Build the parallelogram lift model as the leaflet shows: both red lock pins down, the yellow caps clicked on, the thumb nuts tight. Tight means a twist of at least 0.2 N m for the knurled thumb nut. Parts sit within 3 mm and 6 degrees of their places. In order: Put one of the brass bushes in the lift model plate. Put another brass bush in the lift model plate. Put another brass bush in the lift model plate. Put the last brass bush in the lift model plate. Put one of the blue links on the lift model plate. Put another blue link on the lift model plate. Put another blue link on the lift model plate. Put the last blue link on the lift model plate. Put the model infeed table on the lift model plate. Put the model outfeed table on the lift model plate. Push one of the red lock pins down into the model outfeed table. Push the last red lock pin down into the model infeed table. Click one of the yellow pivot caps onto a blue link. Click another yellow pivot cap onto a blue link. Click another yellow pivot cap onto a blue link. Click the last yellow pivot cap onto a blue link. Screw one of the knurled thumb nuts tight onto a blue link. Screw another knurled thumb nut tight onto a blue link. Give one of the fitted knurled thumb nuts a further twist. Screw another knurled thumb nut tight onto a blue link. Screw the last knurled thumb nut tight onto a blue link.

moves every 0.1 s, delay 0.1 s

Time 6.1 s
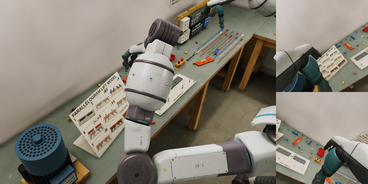C542 R609647567501600500427501568085t521486652i522629653m509554593e731644543 L503645440500600500573500432119t522514652i530370654m506370654e498663337

Re507486495
Re505489496
Re505489496
Re504489496
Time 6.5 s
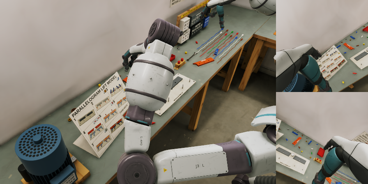C542 R610647567501600500427500568085t521486652i522629653m509554593e734639541 L503645440500600500573500432119t522514652i530370654m506370654e498663337

Re505487495
hold
Re503492497
hold
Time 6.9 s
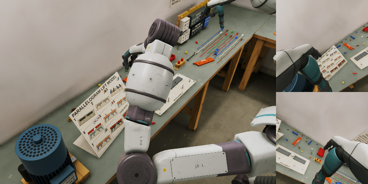C542 R610646567501600500427500568085t521486652i522629653m509554593e736634539 L503645440500600500573500432119t522514652i530370654m506370654e497663337

hold
hold
hold
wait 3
R498507503500504500500t500502501i499490502
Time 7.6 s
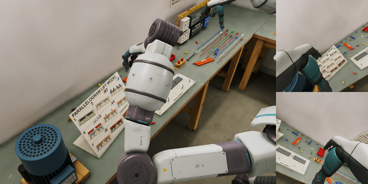C542 R610647567501600501427500568085t521486652i522629653m509554593e736633539 L503645440500600500573500432119t522514652i530370654m506370654e498663337

R495515506500508500500t500506501i499487502
R491524509500512500500t500509501i500486501
R489530511500516500500t500511501i500488500
R487537514500520500500t500511501i500489500
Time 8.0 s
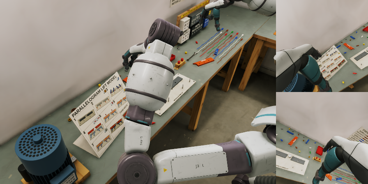C542 R607654570501600500436500577072t521492653i521615654m509554593e734634540 L503645440500600500573500432119t522514652i530370654m506370654e498663337

R485540515500522500500i500490497
R484544516500524500500t500504498i501490491e476498508
R483546517501525500500t500506499i502490486
R483546518501525500500t500509499i503491484
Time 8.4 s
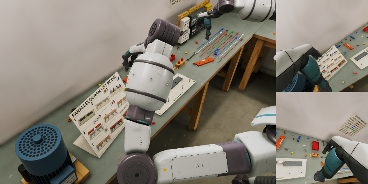C542 R601671576500600499465501593054t522503653i522600648m509554593e726634543 L503645440500600500573500432119t522514652i530370654m506370654e497663337

R483546518501525500500t500509498i502491489
R484547518501526499500t501510492i502491495
R483547518501526499500t502511485i501496499e457504509
R483546518500525500500t502511482i500496500e454506508
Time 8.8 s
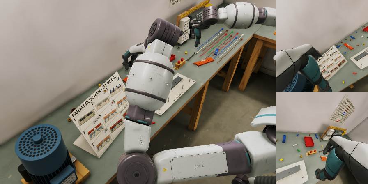C542 R594690584501600500501500600035t523515649i525588635m509554593e712636547 L503645440500600500573500432119t522514652i530370654m506370654e497663337

R483546518501525500500t501510487e454510507
R483546518501526500500t500509494e452513505 Le500500500
R483547517501526499500t500503501i501494498m500500498e450514504
R483547518501525499500t500496500i500501500m499500500
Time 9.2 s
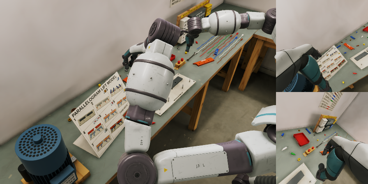C542 R587709591500600499537501593021t524528633i525585635m509554593e693639550 L503645440500600500574500432119t522514652i530370654m506370654e498662336

R482543519501525500500t500498500i500501501m500500501
R483546518501525500500t500503499m500500501
R483546518501525500500t501508498i501494498m500500499
R483546517501525500500t501515495i502486494m500499496
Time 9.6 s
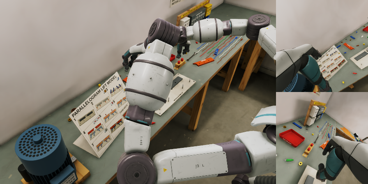C542 R580729599501600499568500574021t524528634i525585636m508554593e673648550 L503645440500600500574500432119t522514652i530370654m506370654e498663337

R483546517501525500500t500501500i500502500m500499500
R484546516501524500500m500500501
R485545515501522500500
R488542512501516500500m500501501
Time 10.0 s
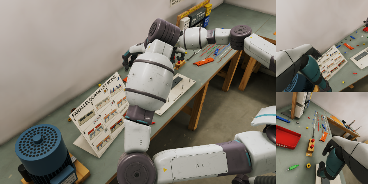C542 R573748605501600499589500545016t524532633i526584635m508554592e650662545 L503645440500600500574500432119t522514652i530370654m506370654e498663337

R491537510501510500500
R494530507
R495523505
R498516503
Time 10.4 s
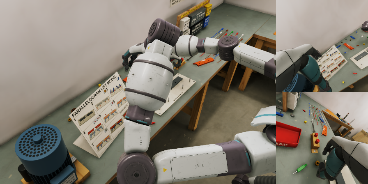C542 R570763608501600498594500533019t524531633i526586635m508554593e634675537 L502645440500600500573500432119t522514652i530370654m506370654e498663337

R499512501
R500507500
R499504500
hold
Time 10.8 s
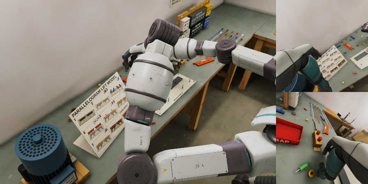C542 R570768609501600499594500533019t524531633i526586635m508554593e631679535 L503645440500600500573500432119t522514652i530370654m506370654e498663337

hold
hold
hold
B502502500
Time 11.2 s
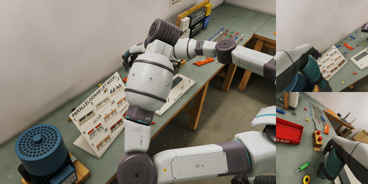C542 R569768609501600499594500534019t524531633i526586635m508554593e631679535 L503645440500600500573500432119t522514652i530370654m506370654e498663336

B508508500
B516517500
B522523500
B523523500
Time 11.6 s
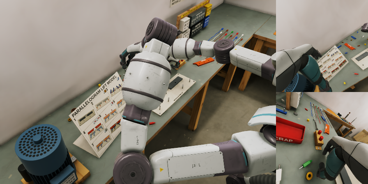C542 R564768609500600499594500533019t524531633i526586635m508554593e627679535 L498644440499600500573500432119t522514652i530370654m506370654e493663336

B518518500
B509509500
hold
hold
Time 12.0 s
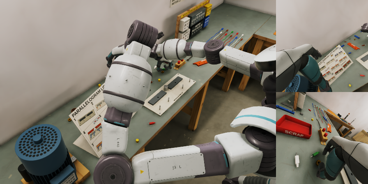C542 R553768608501600499594499534019t524531633i526586635m508554593e615679534 L486646439501600500573499432119t521514652i530370654m506370654e482663336

hold
hold
hold
hold
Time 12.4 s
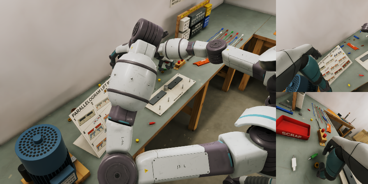C542 R555768608501600499594500534019t524531633i526586635m508554593e617679534 L488645439500600500573500432119t522514652i530370654m506370654e483663336

hold
hold
hold
hold
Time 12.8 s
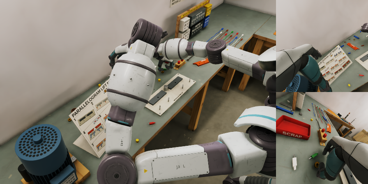C542 R555768608501600499594500534019t524531633i526586635m508554593e616679534 L488645439500600500573500432119t522514652i530370654m506370654e483663336

R494500500
R491500500
R490499500
R493500500500500500500
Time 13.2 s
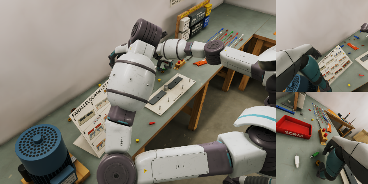C542 R553768608501600499594500534019t524531633i526586635m508554593e613680532 L488645439500600500573500432119t522514652i530370654m506370654e483663336

R495500500
R497501501
hold
hold
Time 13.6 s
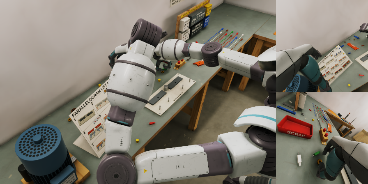C542 R551768609501600499594500534019t524531633i526586635m508554593e609681529 L488645439500600500573500432119t522514652i530370654m506370654e483663336

hold
R498507499
R497514499
R497516499
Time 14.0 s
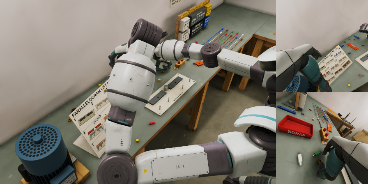C542 R550770608500600499594500534019t524531633i526586635m508554593e608681528 L488645439500600500573500432119t522514652i530370654m506370654e483663336

R498512500500500500500
R500509500
R500507500
R500503501
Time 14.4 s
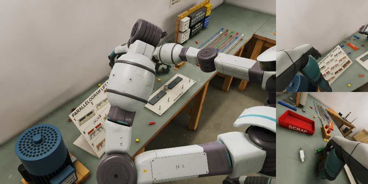C542 R550775608501600498594500534019t524531633i526586635m508554593e603686524 L488645439500600500573500432119t522514652i530370654m506370654e483663336

hold
Ri499500501
Rt500502500i499499501
Rt500505500i500496501
hold
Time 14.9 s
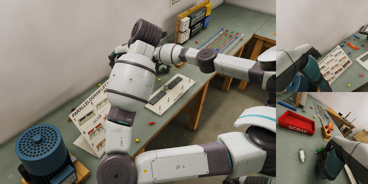C542 R550775608501600499594500533018t524531633i525585635m508554593e602687522 L488645439500600500573500432119t522514652i530370654m506370654e483663336

Ri500496501
Ri500495500
Rt500501500
Rt500502500i501495500
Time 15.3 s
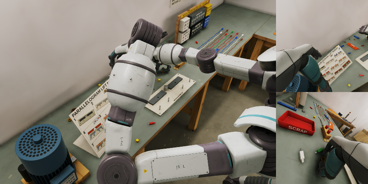C542 R550775608501600499594500533011t524536633i526581635m508554593e602687522 L488645439500600500573500432119t522514652i530370654m506370654e483663336

Rt500503500i500496501
Rt500503500i500496501
Rt500499499i500501500
Rt500502498i500498499m500500498
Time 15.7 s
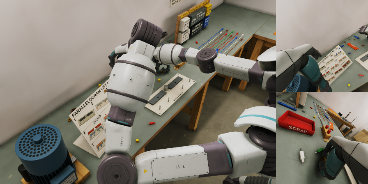C542 R550775608501600499594500533008t524537634i526576635m508554593e602687522 L488645439500600500573500432119t522514652i530370654m506370654e483663336

Rt501504498i501496498m500499496
Rt501505498
Rt501506499i501495499m500500496
Rm500500496
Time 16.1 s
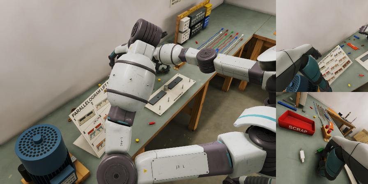C542 R550775608501600499594500533006t524538633i527576634m508554590e602687522 L488645439500600500573500432119t522514652i530370654m506370654e483663336

Ri500495499m500500496
Ri500494498m500500496
R500500499i501494498m500500496
R500494499m500500496
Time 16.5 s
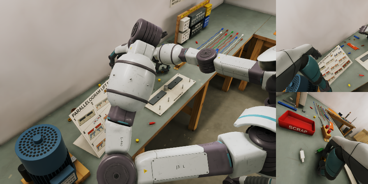C542 R550775608501600499594500533006t524539633i527575635m508554585e602687522 L488645439500600500573500432119t522514652i530370654m506370654e483663336

R501484499
R506472497t500504498i500496498m500501497
R512466493t500503499
R522468487i500497499
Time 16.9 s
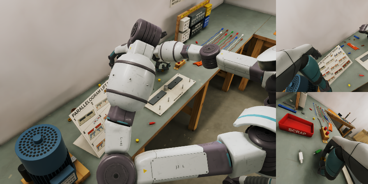C542 R550769608501600499594500534006t524538633i527575635m509554581e609681529 L488645439500600500573500432119t522514652i530370654m506370654e483663336

R529474481m500501500
R537481476t501504498i501496498m500501500
R543486471498501500500t501505498i501495498
R549492467m500500499
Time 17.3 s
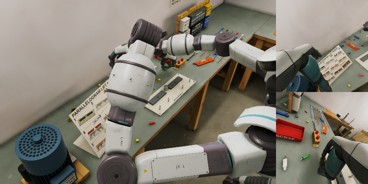C542 R561757601500600500594499534007t524538633i527575635m508556580e633670543 L488645439500600500573500432119t522514652i530370654m506370654e483663336

R551497465t501506498i501494497
R551500465
R549501467
R544503470
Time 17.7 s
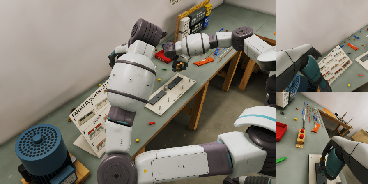C542 R581755587500600501594500534006t524538633i527575635m509556579e659666550 L488645439500600500573500432119t522514652i530370654m506370654e483663336

R536505475
R526506482e523498501
R515507490
R507507496
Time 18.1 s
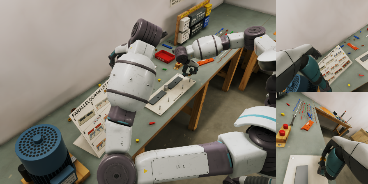C542 R596757577500600500594500534006t524538633i527575635m509556579e675665551 L488645439500600500573500432119t522514652i530370654m506370654e483663336

R502507498t500505499i501494498
Rt500503499i500496498
Ri500497499m500500501
Rm500500502
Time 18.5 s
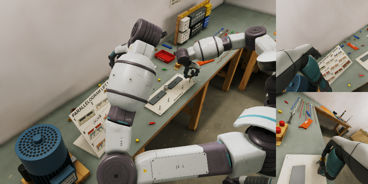C542 R598759575501600499594500533007t524538633i527575635m509556579e676666551 L488645439500600500573500432119t522514652i530370654m506370654e483663336

Rm500499503
hold
hold
R500505502
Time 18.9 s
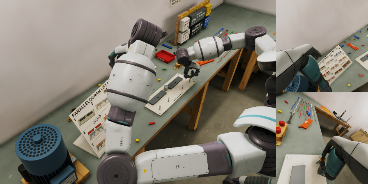C542 R598759575501600499594500533006t524538633i527575635m508555582e676666551 L488645439500600500573500432119t522514652i530370654m506370654e483663336

R500509502
R501510502
R500507501
R500506500
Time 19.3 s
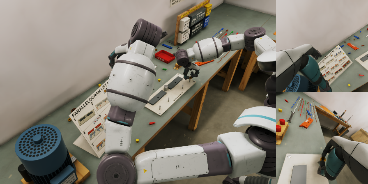C542 R598762576501600499594500533006t524538633i527575635m508555582e675667551 L488645439500600500573500432119t522514652i530370654m506370654e483663336

R500507499501500500500
R501511500
R500514500
R500515500
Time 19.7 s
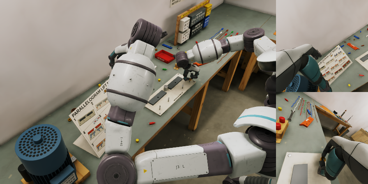C542 R598766576501600500594499533006t524538633i527575635m508555582e675669551 L488645439500600500573500432119t522514652i530370654m506370654e483663336

R500514500t501503499m500500501
R501510500
R500506500t500502500
R500503500t500501500i500499500
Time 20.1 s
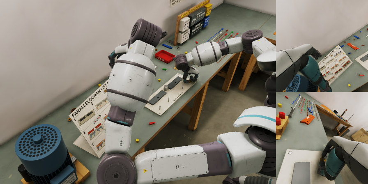C542 R598771576501600500594499533007t525538633i527575635m508555582e673671550 L488645439500600500573500432119t522514652i530370654m506370654e483663336

Rt499500500i500501500m500500499
Rt500499500
Ri500502501
Rt500498500i500502501
Rt500496500i499504501
Rt500492500i498510501m500500503
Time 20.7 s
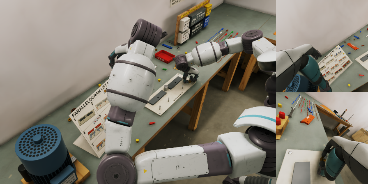C542 R598771576501600500594499533008t524536633i527576635m508555582e673672550 L488645439500600500573500432119t522514652i530370654m506370654e483663336

Rt500492500i498512500m500500507
Ri498512501m500500508
Rm500500507
Rt500503500i500501501m500500505
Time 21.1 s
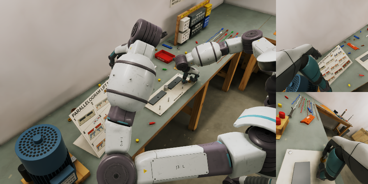C542 R598771576501600500594499533021t524528633i525585634m508554588e673672550 L488645439500600500573500432119t522514652i530370654m506370654e483663336

Rt500502500i500498501m500500502
Rt500504499i500495500m500500498
Rt501505499i501494499m500500496
R499500500
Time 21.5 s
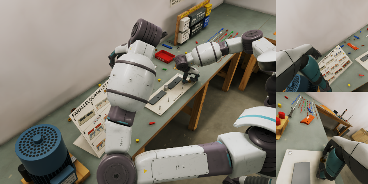C542 R598771576501600500594499533019t524530633i525585634m508554591e673672550 L488645439500600500573500432119t522514652i530370654m506370654e483663336

R499492500t500502500i500499500m500500499
R500482500t500497501i499505502m500500503
R501473500t500494501i499508502m500500504
R503469502500497500500m500500504
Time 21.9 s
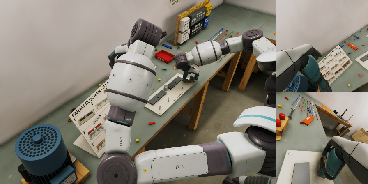C542 R598768576501600500594499533015t524533632i526582634m508554589e674670550 L488645439500600500573500432119t522514652i530370654m506370654e483663336

R511470510500489500500
R523475520499481500500e534480499
R535479530499475500500
R541480536500471500500
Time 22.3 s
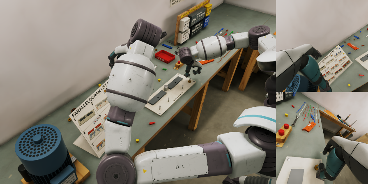C542 R603756580501600500588499547023t525528633i525589635m508554593e683664550 L488645439500600500573500432119t522514652i530370654m506370654e483663336

R545484538500469500500
R545484539500468501500
R546485539501468501500
R546484540501468501500
